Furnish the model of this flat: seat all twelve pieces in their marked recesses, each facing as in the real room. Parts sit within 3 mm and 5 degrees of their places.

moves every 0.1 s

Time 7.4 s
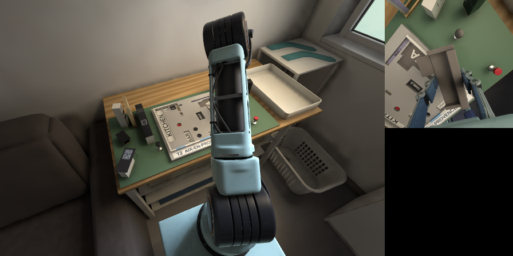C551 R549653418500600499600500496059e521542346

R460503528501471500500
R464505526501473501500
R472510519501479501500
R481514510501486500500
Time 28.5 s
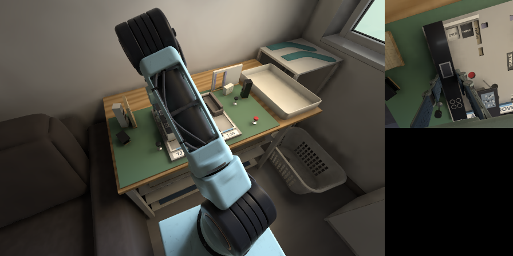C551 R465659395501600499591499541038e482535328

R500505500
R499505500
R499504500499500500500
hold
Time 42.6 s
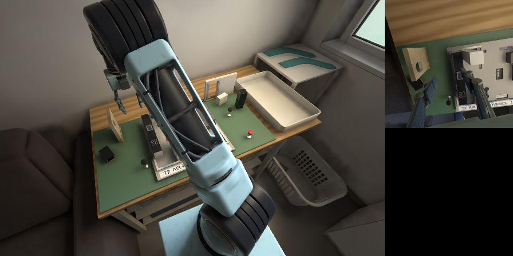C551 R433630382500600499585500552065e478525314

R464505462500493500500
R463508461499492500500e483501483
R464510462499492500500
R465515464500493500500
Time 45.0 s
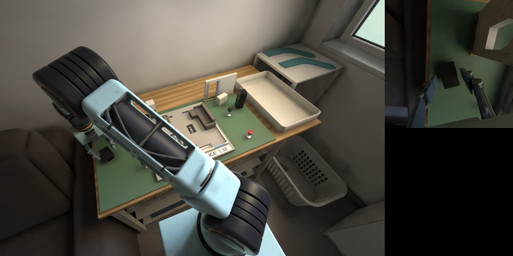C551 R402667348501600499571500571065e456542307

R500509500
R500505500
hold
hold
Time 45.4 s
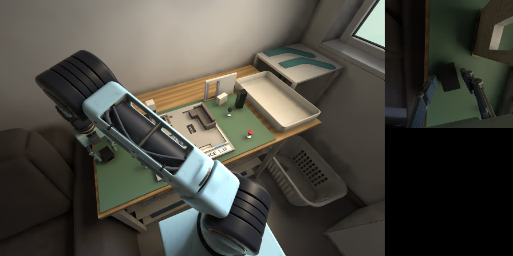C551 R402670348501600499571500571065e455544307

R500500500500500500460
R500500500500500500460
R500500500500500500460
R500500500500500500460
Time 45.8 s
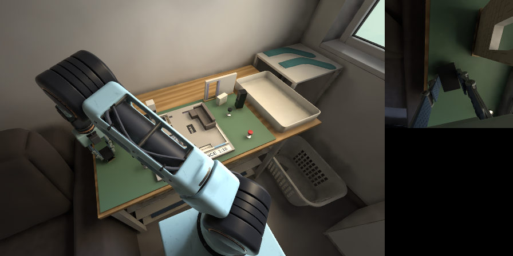C551 R402670348501600499571500571044e455544307

R500500500500500500460
R500500500501500500490
R500500500501500500490
R500500500500500500490
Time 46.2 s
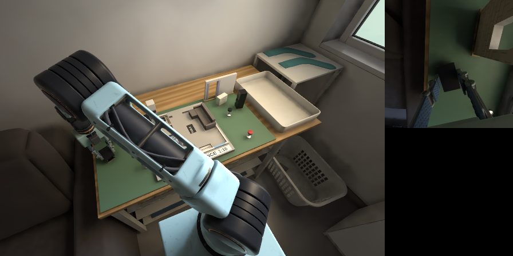C551 R402669348501600500571499571043e455543307

hold
hold
hold
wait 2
R500490500
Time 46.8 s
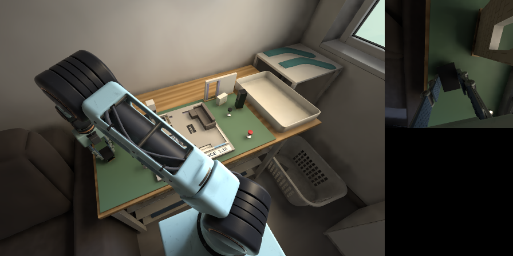C551 R402669348501600499571500571043e455543307

R502478501
R508465503500501500500
R516458506500502500500
R527459510500503500500
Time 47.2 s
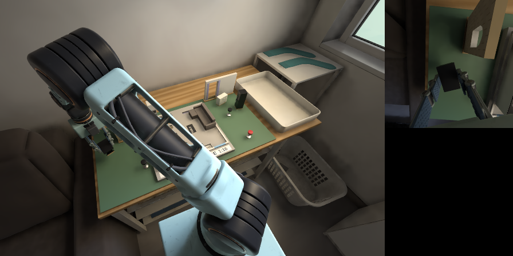C551 R406654350500600500572500569043e461534305

R536465515500504500500
R544474518499505499500
R547483519499505499500
R550490520500505499500
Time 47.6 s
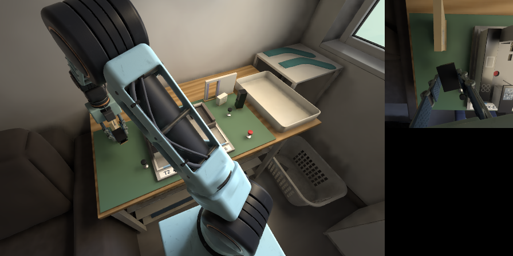C551 R425644358500600499577500564043e473523305

R551494520500505500500e521486502
R551497520500505500500e520489504
R551499520500506499500
R551499521500506499500
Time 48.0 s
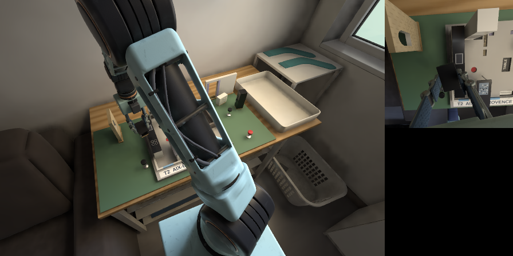C551 R447642366500600499582500557043e482518307

R551499520500505499500
R552500520500505499500
R551499520500505500500
R551500521500506500500
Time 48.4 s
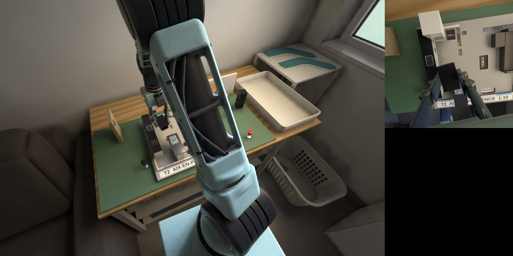C551 R467642374500600499586500552043e492515311

R551501520500506499500
R551505520500505499500
R550510520500505499500
R544520518501505500500
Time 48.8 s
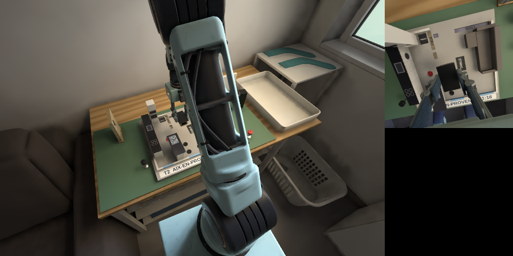C551 R491645384500600499590500543043e499516317

R537528515501504500500
R524532510500503499500
R512531506
R504524502
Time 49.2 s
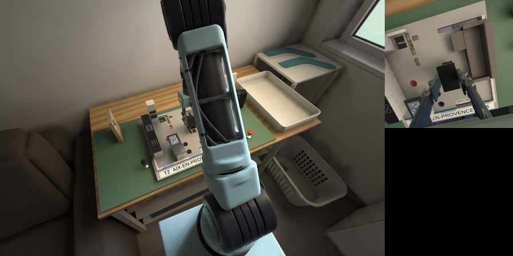C551 R500657387501600498592500540043e502523327

R501516500501500500500
R500508500
hold
hold
hold
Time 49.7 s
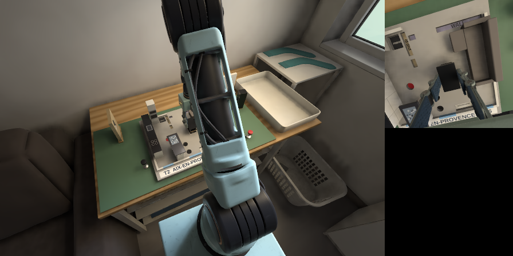C551 R501662387501600499592500540043e502525329

R500502500
R500504499
R500505499
R500505500
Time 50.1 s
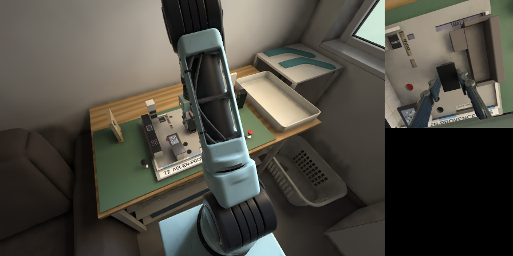C551 R501663387501600499592500540043e502526330

R500506500
R500506500
R500506500
R500505500
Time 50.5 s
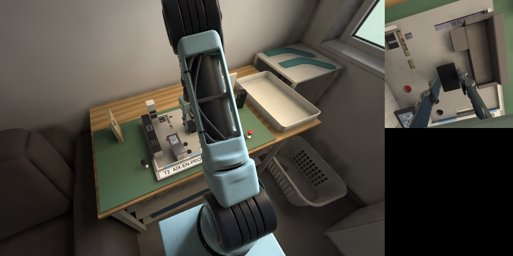C551 R501666387501600499592500540043e501527331

R500503500
hold
hold
R500501500500500500516
hold
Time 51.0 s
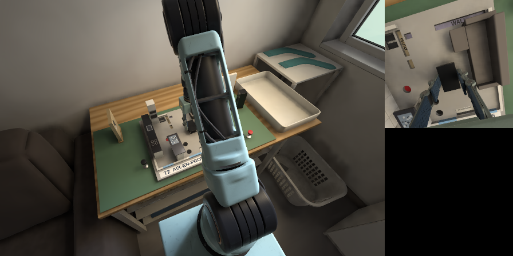C551 R501666387501600499592500540048e501528332

hold
R499500500
hold
hold
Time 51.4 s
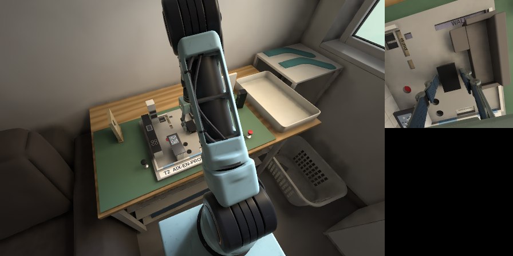C551 R501667387501600499592500540059e501528332

R500494500
R501485500
R497474500
R489466499e493484480
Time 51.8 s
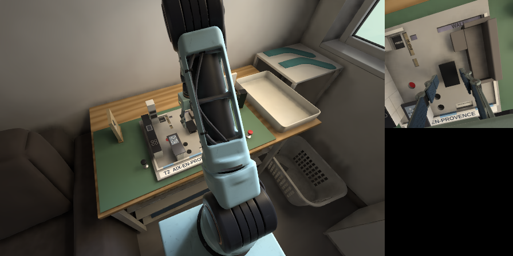C551 R500659387500600499592500540059e502525328

R476464498500500500476e488485478
R463469497
R456476497
R452481497
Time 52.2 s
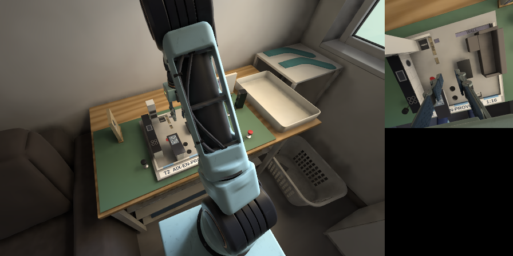C551 R484646386501600499592500540035e496519320

R450483497
R450485496
R450485496
R450485496
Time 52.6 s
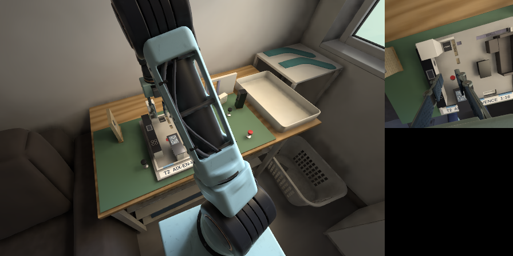C551 R462639385501600499592499540035e488520316

R450485497
R450485497
R450486497
R451486496
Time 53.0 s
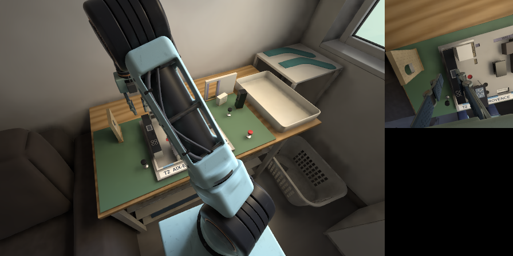C551 R440633383501600499592499540035e480524314

R451485496
R450484496
R450487497
R452491497
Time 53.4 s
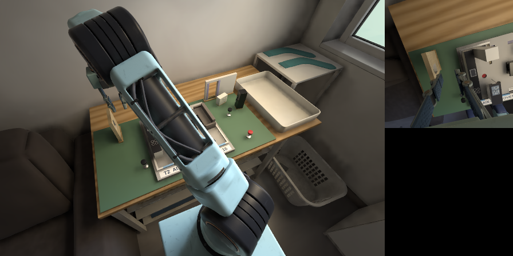C551 R421627382501600499592499540035e471531315

R457498497
R465508498
R477514499
R489515499
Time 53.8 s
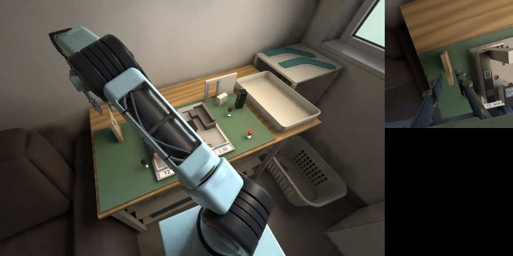C551 R406629381502600499591499541035e464542317

R496510500
hold
R501501500
hold
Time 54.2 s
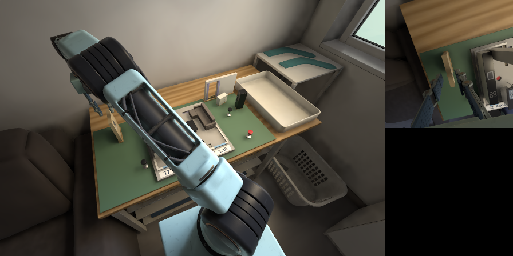C551 R405632381501600499591499540035e463543317

hold
R500508501
R500516501
R500522500
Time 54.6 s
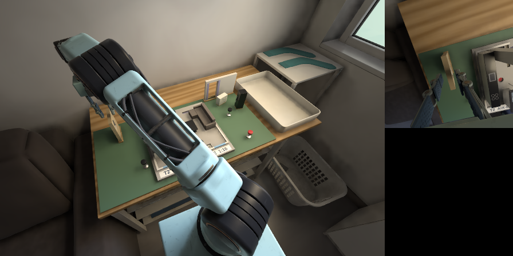C551 R405636381501600499591499540035e462544318

R500523499
R500521500
R500516500
R501510500
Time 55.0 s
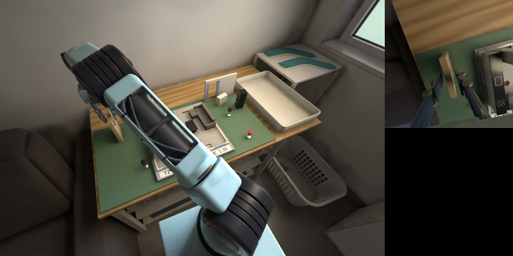C551 R406644381501600499591499540035e461547319

R500504500
hold
R500500500500500500465
R500500500
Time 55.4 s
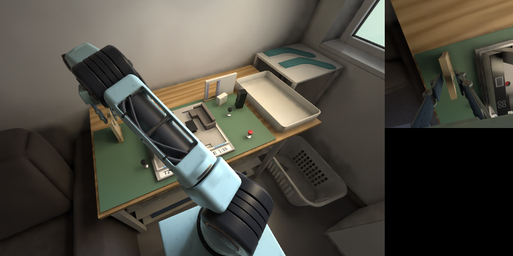C551 R406645381501600499591499540032e461547319

hold
hold
hold
hold
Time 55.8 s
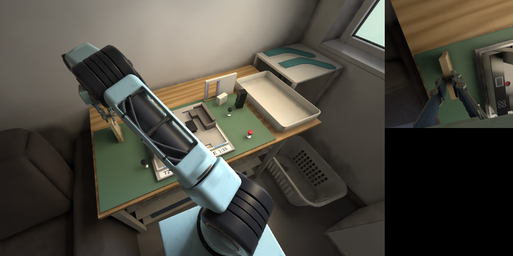C551 R406645381501600499591499540014e461547319

hold
hold
R500490500
R500479500
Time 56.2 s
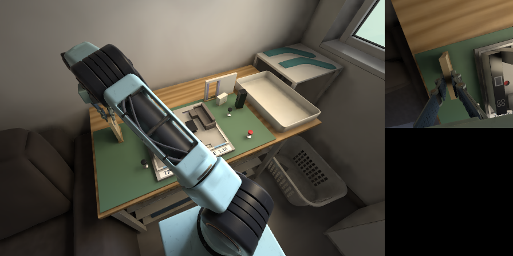C551 R406643380501600499591499540014e461546319

R501464500
R503456500
R508451502e507484494
R515450504
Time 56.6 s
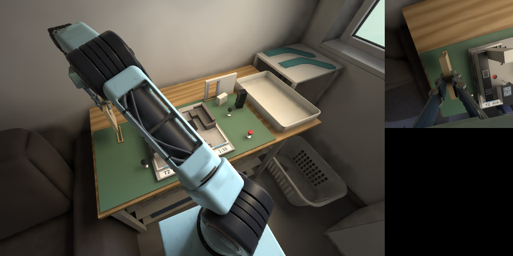C551 R407626381501600499591500540014e464540316

R522454506
R531457509
R538465511
R542472512
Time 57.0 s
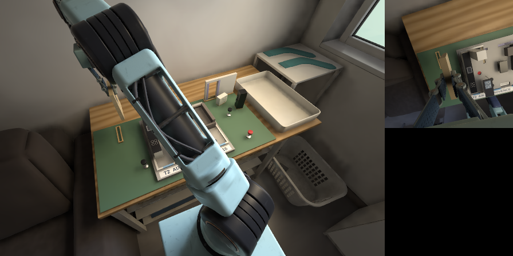C551 R422606385500600499591500541014e472530315

R545478513
R548482513
R549486513
R551489514
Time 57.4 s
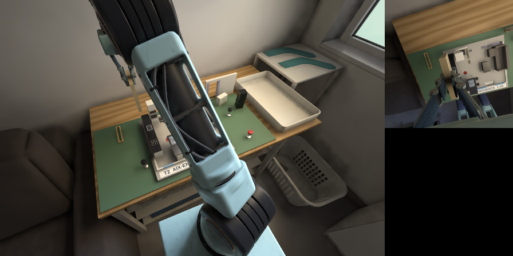C551 R440600390500600499591500540014e483522314

R550496514
R550503515
R547515514
R540527511
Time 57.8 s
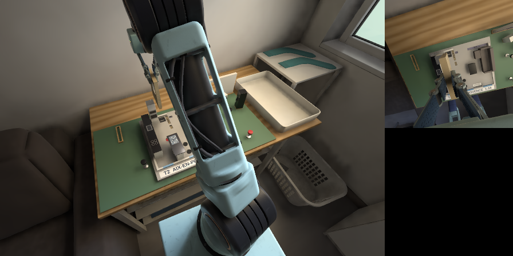C551 R463603397500600499591501540014e492518315

R528539508
R517547505
R507549503
R502548501
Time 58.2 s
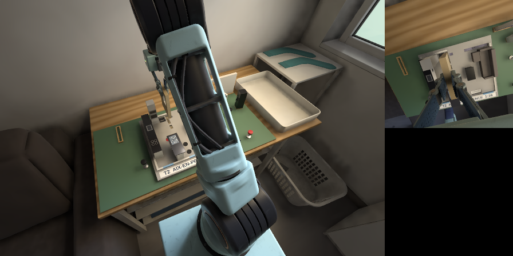C551 R470623399501600499591500540014e493520320

R500542500e490512509
R500532500
R500523500
R499514500
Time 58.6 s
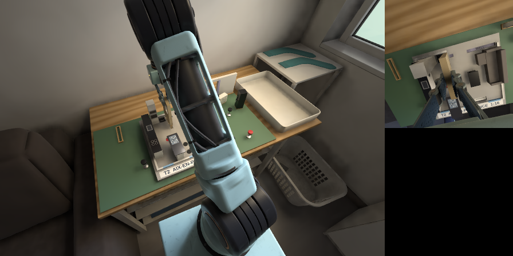C551 R470635399501600499592500540014e490525323

R500507499
R500502499
hold
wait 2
R500501501
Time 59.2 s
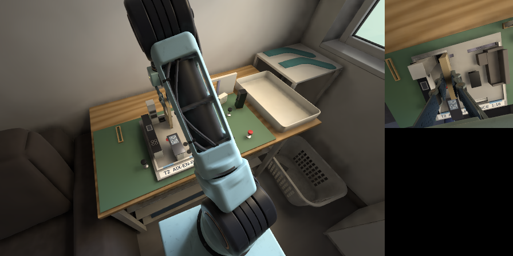C551 R470637399501600499592500540014e490525324

R500504501
R500506500500500499500
R500506500
R499505500
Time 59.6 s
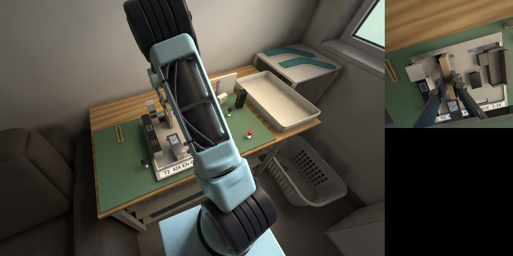C551 R470640399502600499591499540014e489527324

R500506500
R500506500
R500506500
hold
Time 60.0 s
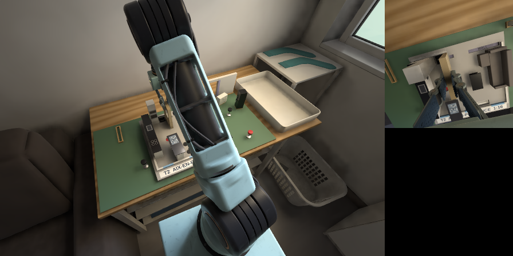C551 R470642399501600499592499540014e488528325

hold
hold
R500501500500500500515
hold
hold
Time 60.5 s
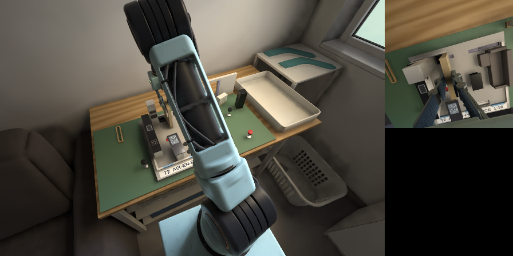C551 R470642399501600499592499540017e488528325

hold
hold
hold
R500494500
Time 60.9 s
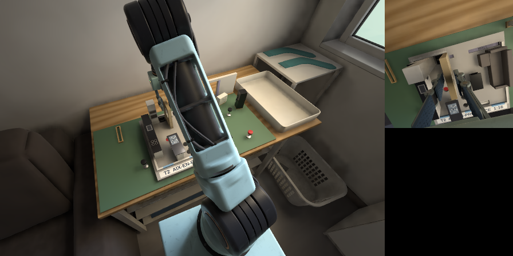C551 R470642399501600499592499540029e488528325

R500484500
R505474501500501500500
R515470504500502500500
R530477508500503500531
